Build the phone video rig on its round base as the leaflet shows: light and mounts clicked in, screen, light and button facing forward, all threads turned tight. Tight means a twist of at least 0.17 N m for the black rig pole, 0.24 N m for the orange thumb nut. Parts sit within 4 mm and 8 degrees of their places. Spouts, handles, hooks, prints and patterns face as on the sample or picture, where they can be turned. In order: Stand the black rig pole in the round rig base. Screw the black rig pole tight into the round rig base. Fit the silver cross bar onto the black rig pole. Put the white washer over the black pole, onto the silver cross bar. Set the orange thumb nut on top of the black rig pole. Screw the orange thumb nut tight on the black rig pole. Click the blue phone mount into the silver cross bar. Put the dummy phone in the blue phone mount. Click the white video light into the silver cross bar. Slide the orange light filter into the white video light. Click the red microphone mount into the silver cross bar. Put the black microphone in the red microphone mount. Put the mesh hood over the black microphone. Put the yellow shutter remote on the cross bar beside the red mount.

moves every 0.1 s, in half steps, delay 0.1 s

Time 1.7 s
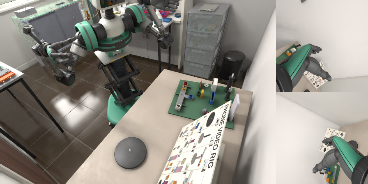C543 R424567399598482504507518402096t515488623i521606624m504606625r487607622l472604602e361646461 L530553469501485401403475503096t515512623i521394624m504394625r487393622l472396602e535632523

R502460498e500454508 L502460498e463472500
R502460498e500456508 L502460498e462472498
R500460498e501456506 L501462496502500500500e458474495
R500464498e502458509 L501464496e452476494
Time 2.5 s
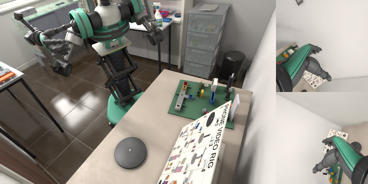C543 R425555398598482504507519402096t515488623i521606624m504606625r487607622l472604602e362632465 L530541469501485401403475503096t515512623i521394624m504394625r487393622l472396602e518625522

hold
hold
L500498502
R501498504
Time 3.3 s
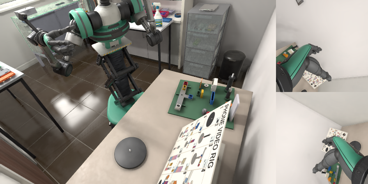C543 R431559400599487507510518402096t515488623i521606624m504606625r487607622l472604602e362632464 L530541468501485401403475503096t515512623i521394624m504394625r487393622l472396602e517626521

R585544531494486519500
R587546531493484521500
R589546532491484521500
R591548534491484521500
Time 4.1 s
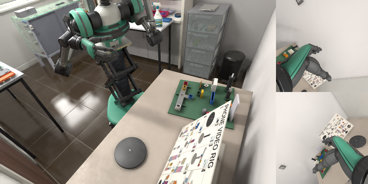C543 R468579413595517528526512404096t515488623i521606624m504606625r487607622l472604602e367630459 L530541468501485401403475503096t515512623i521394624m504394625r487393622l472396602e517626521

R591546532489486520500
R591546532489486520500
R591548532489486520500
R591548534488486518500
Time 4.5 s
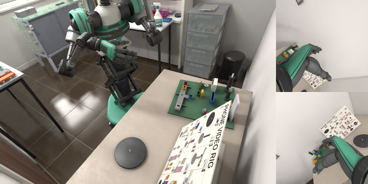C543 R487590420588532535534509407096t515488623i521606624m504606625r487607622l472604602e377628454 L530541468501485401403475503096t515512623i521394624m504394625r487393622l472396602e517626521

R593548534488488518500
R593548532488488518500
R593548532486488517500
R593548532486488517500
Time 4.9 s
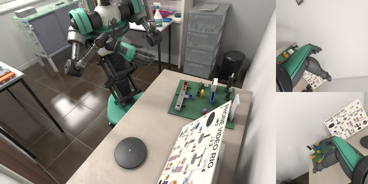C543 R506600427579546540542506409096t515488623i521606624m504606625r487607622l472604602e390628452 L531541468501485401403475503096t515512623i521394624m504394625r487393622l472396602e517626521

R593548534486488517500
R593546534486488517500
R593548534484488517500
R591546532484488517500
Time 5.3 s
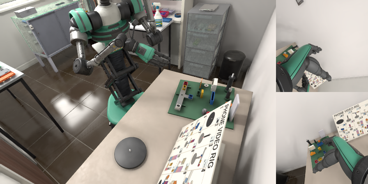C543 R524611434569560541550503413096t515488623i521606624m504606625r487607622l472604602e406626451 L531541468501485401403475503096t515512623i521394624m504394625r487393622l472396602e517626521

R585544531486490515500
R576538527489492512500
R557530520490494508500
R536518512493496505500
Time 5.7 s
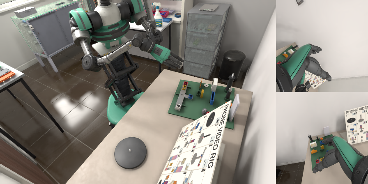C543 R540620439560569540556500417096t515488623i521606624m504606625r487607622l472604602e420622454 L531541468501485401403475503096t515512623i521394624m504394625r487393622l472396602e517626521

R517508506
R506502501500500502500
hold
R500498500500500500500
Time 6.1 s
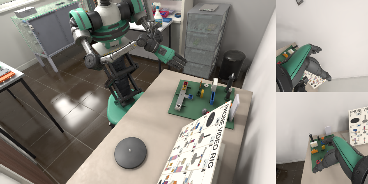C543 R542621440558571540556500417096t515488623i521606624m504606625r487607622l472604602e422622454 L530541468501485401403475503096t515512623i521394624m504394625r487393622l472396602e517626521

hold
hold
R498498500
B502497496
B508490486
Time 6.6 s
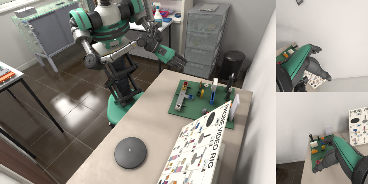C543 R542621440559571540556500417096t515488623i521606624m504606625r487607622l472604602e421622454 L531541468501485401403475503096t515512623i521394624m504394625r487393622l472396602e517626521

B516481471
L494500489502500500500 B524471457
B529464447
B533459441
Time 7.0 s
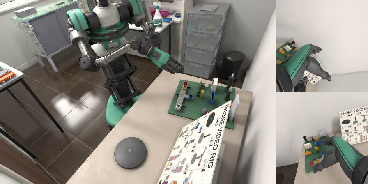C543 R529621421562571534548500413096t515488623i521606624m504606625r487607622l472604602e407622443 L520541451492485401404474512096t515512623i521394624m504394625r487393622l472396602e509625499

B533457438
B532459440
B528463446
B524471456
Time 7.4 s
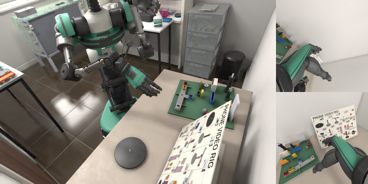C543 R497621385567571524533500406096t515488623i521606624m504606625r487607622l472604602e382622429 L494541415475486404407474527096t515512623i521394624m504394625r487393622l472396602e492625467

B517479469
B509490484
B505496492
B507496490
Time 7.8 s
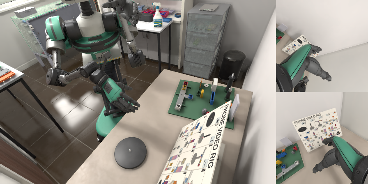C543 R481621371569570519526500403096t515488623i521606624m504606625r487607622l472604602e373622425 L480541401468486406410474534096t515512623i521394624m504394625r487393622l472396602e485625456

B515492480
B523486470
B530482461
B534479455
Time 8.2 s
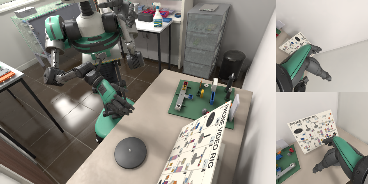C543 R471620362569571513519500402096t515488623i521606624m504606625r487607622l472604602e364622420 L472541393462485409412474540096t515512623i521394624m504394625r487393622l472396602e478625442

B536478451
B536477450
B536477450
B535479452
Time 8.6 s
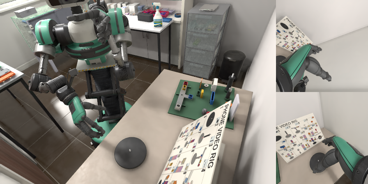C543 R444621338571571504506500400096t515488623i521606624m504606625r487607622l472604602e346622411 L449541369450486415419474552096t515512623i521394624m504394625r487393622l472396602e462625418

B532481457
B526484464
B520488473
B513492482
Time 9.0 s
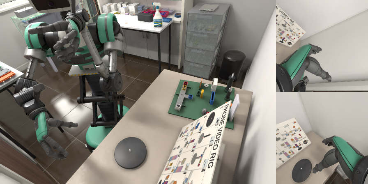C543 R419621322571571496494500400096t515488623i521606624m504606625r487607622l472604602e332622407 L427541351441486421425474561096t515512623i521394624m504394625r487393622l472396602e448625401

hold
hold
hold
hold
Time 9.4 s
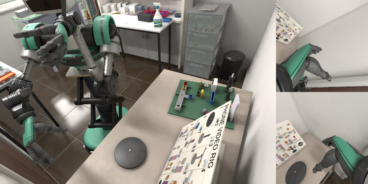C543 R414621320571571494492500400096t515488623i521606624m504606625r487607622l472604602e330622407 L423541349439486422426474563096t515512623i521394624m504394625r487393622l472396602e446625399

hold
hold
hold
hold
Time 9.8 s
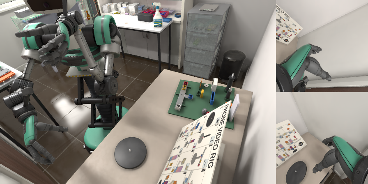C543 R415621320571571494492500400096t515488623i521606624m504606625r487607622l472604602e330622407 L424541349439486422426474563096t515512623i521394624m504394625r487393622l472396602e446625399

hold
hold
Li501500500r500508501l500501501
Li502500500m501500500r500538496l502520507
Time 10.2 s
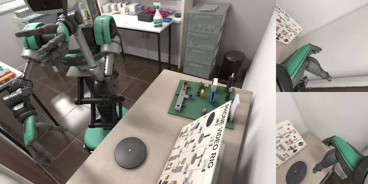C543 R415621320571571494492500400096t515488623i521606624m504606625r487607622l472604602e330622407 L424541350439486422426474563096t515512623i521394624m504394625r487393622l472396602e446625399

Li502500500m502500500r502563471l505552498
Lr502553450l507562471
Lr502526452l505540452
Lr501504474l502513464
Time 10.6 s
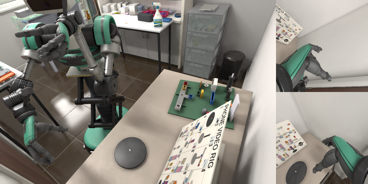C543 R415621320571571494492500400096t515488623i521606624m504606625r487607622l472604602e330622407 L424541350439486422426474563096t515512623i523394624m506394625r489459583l478458588e446625399

Ll500500483
Lr500499497
L510500500t500495501i500509501m500506500r500500498l500499497e513500499
L526500502t500489501i500514501m500511500e535500497
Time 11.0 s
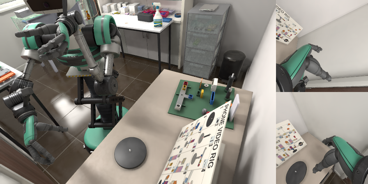C543 R415621320571571494492500400096t515488623i521606624m504606625r487607622l472604602e330622407 L424541350439486422426474563096t515512623i523395624m506394625r490460567l478462561e447625399

L552502505500502502500t500489501i501514500m500512500e566502498
L580506507502504502500t500487500i501511500m500512500e597504505
L600512511502506502500t500488500i500512500m500512500l501500500e599512515
L611514518501506504500t500488500i500511500m500512500e570520525
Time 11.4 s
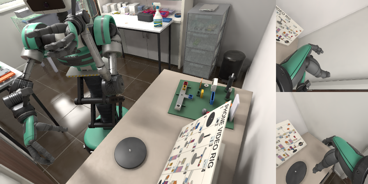C543 R414621320571571494492500400096t515488623i521606624m504606625r487607622l472604602e330622407 L436542350438486423428473564071t515497624i524413625m506409625r490460566l478461560e463626400

L609518524501506504500t500489500i500505500m500511500
L609520526502504502500t500496500i500504500m500505500
L607526527502504502500t500497500i500502500m500504500
L608528529502504502500t500498500
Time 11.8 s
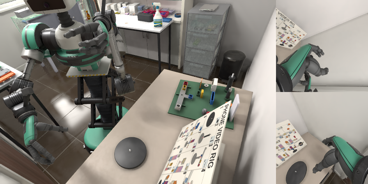C543 R415621320571571494492500400096t515488623i521606624m504606625r487607622l472604602e330622407 L458546355435485425431471566051t515486624i524422625m506421625r490460566l479461560e470632405

L608530531502502498500t501484498i499508499m500509498r500500498l500500498
L605532533506496493500t500498500i500501500m500501500r500499500l500500499e552512534
L603534536509492488500i500498500r500500501e586514555
L602532540511492486500r500500501l500500501e602514577
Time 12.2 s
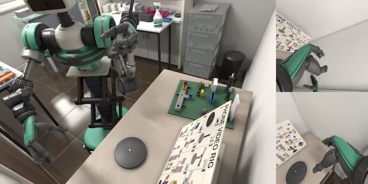C543 R415621320571571494492500400096t515488623i521606624m504606625r487607622l472604602e330622407 L479552361435489425430471565039t516479624i523426625m506425625r490460565l479461559e480635413

L601534542511492486500e589510581
L599536544511490486500e571508581
L597538543514490485500e551508568
L595538543514490485500e544506569
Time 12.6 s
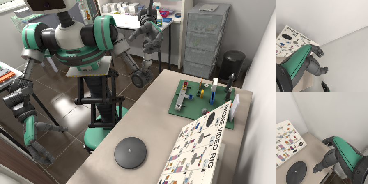C543 R415621320571571494492500400096t515488623i521606624m504606625r487607622l472604602e330622407 L500560369439502421423474559046t515484624i524422625m506423625r490460566l478461560e495637428

L595542543513488486500e533506564
L593544545513488486500e530508572
L592544546513488486500e522504560
L590544546516488485500
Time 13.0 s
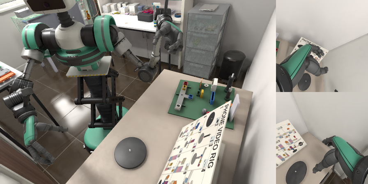C543 R415621320571571494492500400096t515488623i521606624m504606625r487607622l472604602e330622407 L519569378446515417417477550046t515484624i524422625m506423625r490460566l478461560e501638442

L588548546515488487500
L588548546515486487500
L588550546515486487500
L586550547517486487500
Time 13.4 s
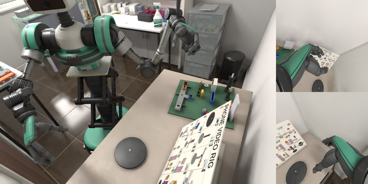C543 R415621320571571494492500400096t515488623i521606624m504606625r487607622l472604602e330622407 L538579387455528415411481541046t515484624i524422625m506423625r490460566l478461560e503639448

L584552549517484487500
L584554549517484487500
L584554547519484488500
L582554546519484488500
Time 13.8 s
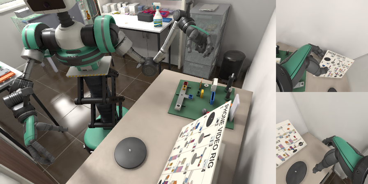C543 R415621320571571494492500400096t515488623i521606624m504606625r487607622l472604602e330622407 L556591396467542415406485530046t515484624i524422625m506423625r490460566l478461560e504639454

L580556548519482490500
L580558548519482490500
L578560547519482490500
L578560546521482490500
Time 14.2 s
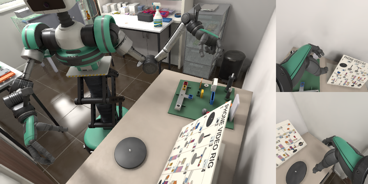C543 R415621320571571494492500400096t515488623i521606624m504606625r487607622l472604602e330622407 L574602406480555419402489517046t515484624i524422625m506423625r490460566l478461560e504638459

L578562547520480492500
L576564545520480492500
L574568545518480492500
L572570544514484493500
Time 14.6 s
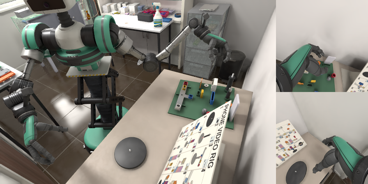C543 R415621320571571494492500400096t515488623i521606624m504606625r487607622l472604602e330622407 L590616416493566425400494503046t515484624i524422625m506423625r490460566l478461560e505638463

L572572544509488496500e502496517
L571576542503492497500e507492514
L569580541501494496500
L565584539501494496500
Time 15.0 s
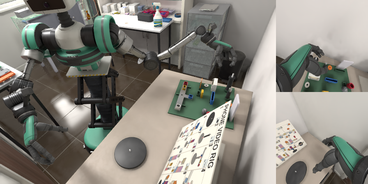C543 R415621320571571494492500400096t515488623i521606624m504606625r487607622l472604602e330622407 L605631425501570429400497496046t515484624i524422625m506423625r490460566l478461560e506636466

L557584531501492496500
L544584522501492496500
L528572510
L514550501500496498500
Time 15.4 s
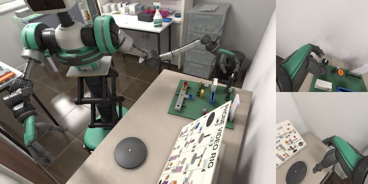C543 R415621320571571494492500400096t515488623i521606624m504606625r487607622l472604602e330622407 L616648431505571430400499492046t515484624i524422625m506423625r490460566l478461560e508635466

L505528497
hold
hold
hold
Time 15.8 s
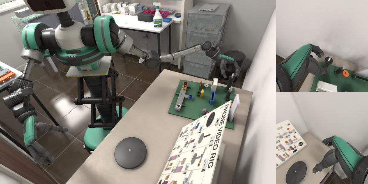C543 R415621320571571494492500400096t515488623i521606624m504606625r487607622l472604602e330622407 L618653431506571430400499491046t515484624i524422625m506423625r490460566l478461560e507635465

hold
hold
L497508487t500494500i500504500m501505500
L494516478500500498500
L497522475t500494500i500505500m500505500
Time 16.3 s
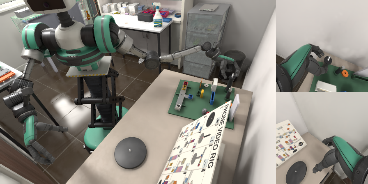C543 R415621320571571494492500400096t515488623i521606624m504606625r487607622l472604602e330622407 L617655429506571430400500491039t515479624i524425625m507427625r490460566l478461560e506636464

L501520478i500504500
L501512486t500491498i500504499m500505498r500500499l500500499
Lt500499500i500501500m500501500r500500499l501500500
L500500500t500494499i500503500m500504499
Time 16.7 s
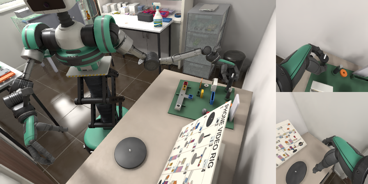C543 R415621320571571494492500400096t515488623i521606624m504606625r487607622l472604602e330622407 L617658426507571430400500491028t515473624i524430625m506431624r490460565l479461559e506637463

L500500500t500504501i500500501m500498501r500500501
Lt500500501i500501501m500501501
Lt500498501i500504500m500503501
Lt500495500i500506500m500505500
Lt500494500i500506500m500506500
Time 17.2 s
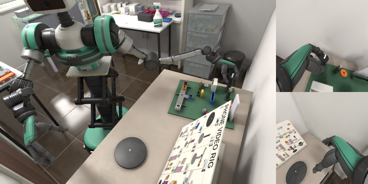C543 R415621320571571494492500400096t515488623i521606624m504606625r487607622l472604602e330622407 L617658425507571430400500491025t515473625i524433626m506433626r490460566l479461560e506637463

Lt500499500i500505500m500501500
Li500506500
Lt500495498i500502499m500503498
Lt501487497i499504499m500506498r500500498l500500498
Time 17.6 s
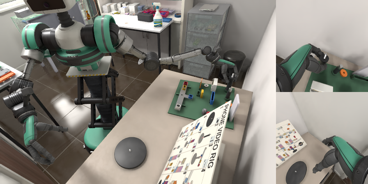C543 R415621320571571494492500400096t515488623i521606624m504606625r487607622l472604602e330622407 L617658426507571430400500491022t515473625i524438626m506435626r490460566l479461560e506637463

L500498500t501484496i499505498m500507498r500500497
L500486500r500500497l500500497
L500472502i499507498r500500497
L500458502t501487496m499508497r500500497l501499498
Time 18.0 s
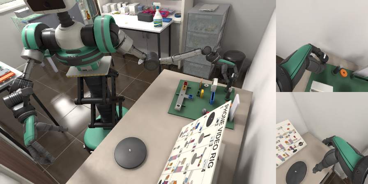C543 R415621320571571494492500400096t515488623i521606624m504606625r487607622l472604602e330622407 L617656425507571430400500491019t515470625i524437626m507435626r490460563l479461557e506636463

L500450502i499506498r500500497l501499498
L500450500t501485496i499507498r500500497l500499498
L500454500t502483495i499508497m500509496l500500498
L500472500t502482494m500510496r500499497l500500498
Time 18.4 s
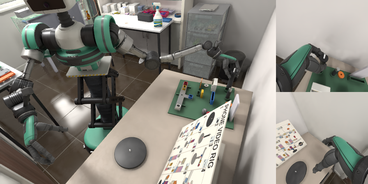C543 R415621320571571494492500400096t515488623i521606624m504606625r487607622l472604602e330622407 L617647426507571430400500490019t515470624i524438626m506436626r490460560l479460554e508635464

Ll500499498
Ll500499498
Lr499499498
L498498500
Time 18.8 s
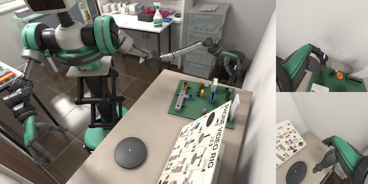C543 R415621320571571494492500400096t515488623i521606624m504606625r487607622l472604602e330622407 L617645426507571430400500491018t515470624i524438625m506436625r490459557l478459552e508634464

L486490491
L467482481r500498499
L442472465500502500500
L422466453500504500500
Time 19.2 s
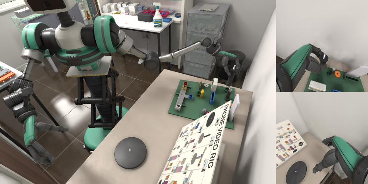C543 R415621320570571494492500400096t515488623i521606624m504606625r487607622l472604602e330622407 L611642422507571430400500491018t515470624i524438625m506436625r490457556l478459551e504638463

L409466446502506500500
L404470442502506500500
L402476440500506502500
L401480438500508502500
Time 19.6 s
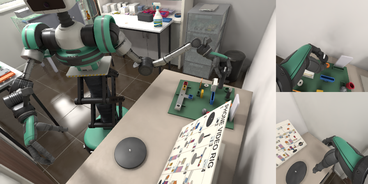C543 R415621320570571494492500400096t515488623i521606624m504606625r487607622l472604602e330622407 L592636411505572430400500494018t515470624i524438625m506436625r490457556l478459551e495646462

L399486437
L399488437500506500500
L397492437500506500500
L399494439502508500500e453520498
